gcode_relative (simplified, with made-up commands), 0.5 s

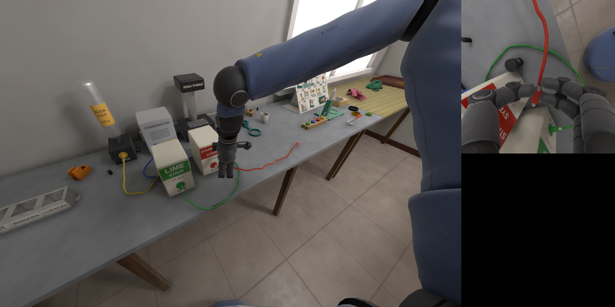R 592 -21 108, 24 6 -97, -97 5 -24, 7, tips 0 -16 158, 15 14 160, -15 14 161. Base. Head -5 40. Camera 140 -10 567, 76 -6 -65, -8 -100 0

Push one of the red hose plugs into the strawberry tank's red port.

G91 G1 X13.5 Y23.6 Z-20.4 A-0.3 B-1.0 C-19.5 S0.0
